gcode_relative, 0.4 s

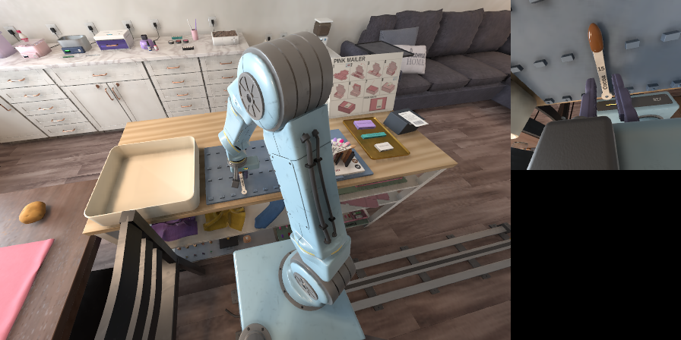R 428 150 51, 0 0 -100, 1 -100 0, 22. Camera 14 169 608, 61 -13 -78, -20 -98 0

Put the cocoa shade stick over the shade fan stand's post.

G91 G1 X-0.3 Y-1.2 Z-10.7
